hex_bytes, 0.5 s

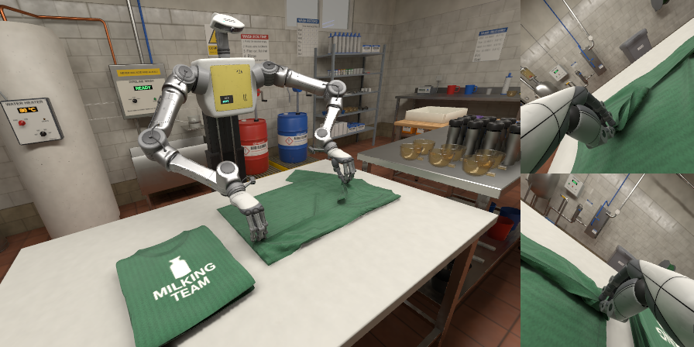R -31 446 598, 18 94 -30, 48 -35 -80, 0, tips 18 45 133, 25 59 135, 7 57 135, -11 53 131. L 346 435 945, 15 96 -25, -49 29 82, 0, tips 18 -46 133, 25 -61 135, 7 -59 136, -11 -55 131. Base. Camera 1308, -3 37 93, 100 7 0

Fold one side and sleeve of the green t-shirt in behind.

80073D8329A480D801FFF8008008008008008008008008008008008008149998656D77FE803FFD800800800800800800800800800800800800800800800
